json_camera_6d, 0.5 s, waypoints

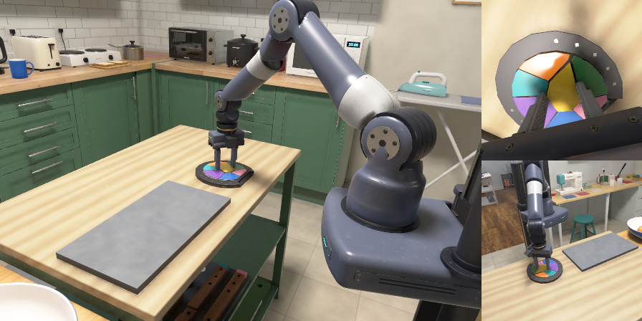R -52 15 1156, -5 92 40, 89 -13 43, 46. Base. Camera 1306, 6 -92 -40
{"arm": {"position": [-0.052, 0.015, 1.156], "rotation": [-0.449, -0.376, 0.811, 0.892, -0.135, 0.432], "gripper": 0.046}, "base": [0.000, 0.000, 0.000]}

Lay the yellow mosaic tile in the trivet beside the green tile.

{"arm": {"position": [-0.052, 0.009, 1.154], "rotation": [-0.457, -0.374, 0.807, 0.888, -0.138, 0.439], "gripper": 0.061}, "base": [0.000, 0.000, 0.000]}
